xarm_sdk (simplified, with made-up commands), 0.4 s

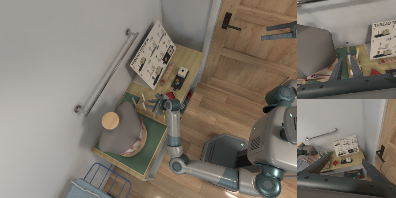R 232 -557 631, 87 -2 -50, -24 -89 -38, 128. L 795 -30 360, 70 -9 -71, -12 -99 0, 29. Base. Camera 491 353 1571, 24 -32 -92, -93 -35 -13
right.set_servo_cartesian([232.1, -556.7, 631.3, -142.9, -51.3, -45.4])
right.set_gripper_position(850)
left.set_servo_cartesian([795.2, -29.8, 360.2, 180.0, -45.1, -6.9])
left.set_gripper_position(196)
base.move(0.0, 0.0, 0.0)

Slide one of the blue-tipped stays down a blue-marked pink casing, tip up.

right.set_servo_cartesian([231.8, -556.6, 631.4, -142.9, -51.3, -45.4])
left.set_servo_cartesian([821.1, -48.1, 322.8, 180.0, -44.9, -7.0])
base.move(0.0, 0.1, 0.0)
